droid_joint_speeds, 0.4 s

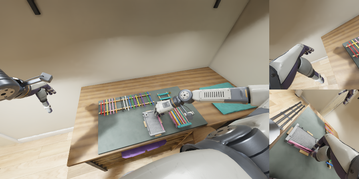R joints 14 91 -52 118 123 -27 -83, 358 -315 846, 14 8 -99, 29 95 12, 0, tips 15 38 125, 16 55 126, 6 44 71, -9 40 63, -21 39 58. L joints 89 55 -80 118 61 -82 64, 546 201 1069, 0 0 -100, -100 0 0, 96, tips 15 12 123, 21 -106 124, 4 -106 125, -13 -107 122, -28 -104 102. Torso joints 717. Base. Camera 124 -34 1431, 64 -30 -71, -42 -91 0

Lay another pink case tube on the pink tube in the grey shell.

[-0.01, 0.01, -0.01, 0.01, 0.01, 0.02, -0.02, 1.00, -0.001, -0.013, 0.000, -0.002, 0.014, 0.002, 0.000, 0.000, 0.000, 0.000, 0.000, 0.000, 0.000, 0.000, 0.000, 0.00, 0.00, 0.00, 0.00, 0.00, 0.00, 0.00, 0.00, 0.000, 0.000, 0.000, 0.000, 0.000, 0.000, 0.000, 0.000, 0.000, 0.000, 0.000, 0.000, 0.000, 0.000, 0.000, 0.000, 0.000, 0.000, 0.000]
